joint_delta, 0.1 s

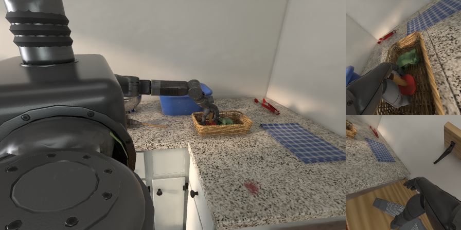R joints 75 67 -69 110 -116 56 -150, 518 -278 192, 17 5 -98, 94 28 17, 96, tips 15 -12 123, 21 106 124, 4 106 125, -13 107 122, -28 104 102. L joints 55 59 -59 83 54 -55 33, 565 412 45, 0 0 -100, -99 -13 0, 56, tips 14 -12 124, 21 -84 125, 4 -82 125, -13 -77 122, -27 -80 109. Torso joints 380. Base. Camera 51 -302 471, 35 84 -41, 92 -38 1

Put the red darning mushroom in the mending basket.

Rt500500500 L488494498489493516501485t501491500i500506500m500502500r500500500l500500500 B500500500
